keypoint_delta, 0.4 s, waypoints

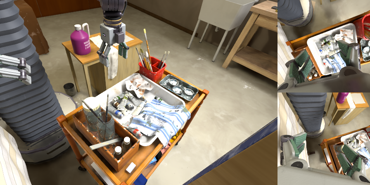R -327 282 303, -14 84 52, 97 0 26, 104. L -76 378 574, 0 100 1, 71 0 71, 90. Camera 1338, 6 71 70, 100 -9 0

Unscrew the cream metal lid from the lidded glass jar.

R510535437551429620559429530 L450529399497500503505500495
